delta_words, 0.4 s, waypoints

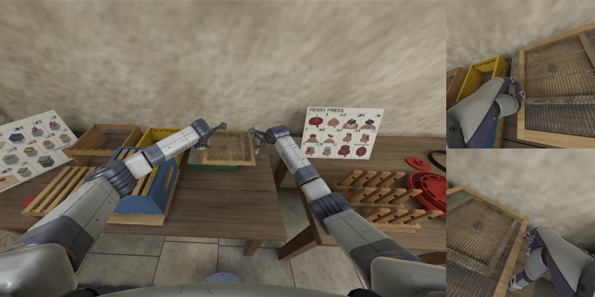R 170 584 583, -24 97 4, 6 -2 100, 72, tips 11 -12 122, 15 106 123, 6 43 74, -10 40 66, -22 39 60. L -87 575 530, 14 98 -13, 41 -17 -90, 0, tips 33 -78 94, 25 -111 121, 5 -40 64, -10 -38 59, -22 -37 55. Base. Head 0 46. Camera 744, 0 72 70, 100 0 0

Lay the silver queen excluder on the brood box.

R left 20 up 40 near 90 tipnear 1 tipleft 1 close 3t506501500i508496501m500500501r500500500l500500500 L left 10 up 40 near 100 cw 3 tipright 1t500500500i515517504m500500500r500500500l500500500 B500500500
